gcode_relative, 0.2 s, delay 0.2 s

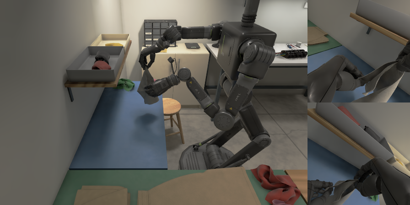R 515 45 1122, 15 -2 -99, 98 -10 15, 0, tips 16 43 123, 21 56 125, 4 54 124, -13 51 121, -27 53 110. L 511 93 1017, 66 -52 -54, -62 -79 1, 0, tips 14 -39 126, 22 -52 126, 4 -50 127, -13 -47 121, -28 -49 109. Base. Camera 480 1033 1538, -1 -84 -55, -100 1 0

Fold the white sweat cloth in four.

T2 M100 (middle) 0.4 0.9 0.3
